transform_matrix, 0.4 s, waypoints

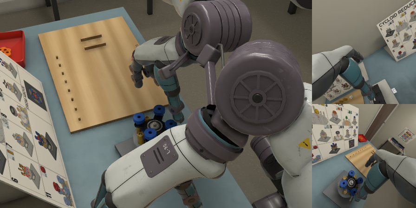R 600 -14 961, -1 0 -100, 31 -95 0, 74, tips 21 -9 153, 21 117 154, 8 54 93. L 734 277 1047, 0 0 -100, -100 0 0, 119, tips 22 14 152, 30 -130 154, 6 -130 154. Camera 824 529 1538, -27 -65 -72, -93 37 1
right matrix: 0.952 0.307 -0.008 0.600 0.307 -0.952 -0.002 -0.014 -0.008 0.000 -1.000 0.961; gripper: 0.074; thumb: 0.021 -0.009 0.153; index: 0.021 0.117 0.154; middle: 0.008 0.054 0.093
left matrix: 0.000 -1.000 0.000 0.734 -1.000 0.000 0.000 0.277 0.000 0.000 -1.000 1.047; gripper: 0.119; thumb: 0.022 0.014 0.152; index: 0.030 -0.130 0.154; middle: 0.006 -0.130 0.154

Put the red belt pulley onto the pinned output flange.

right matrix: 0.663 0.749 0.008 0.613 0.749 -0.663 -0.006 -0.053 0.000 0.010 -1.000 0.963; gripper: 0.050; thumb: 0.022 0.008 0.153; index: 0.022 0.100 0.147
left matrix: 0.000 -1.000 0.000 0.734 -1.000 0.000 0.001 0.276 -0.001 0.000 -1.000 1.047
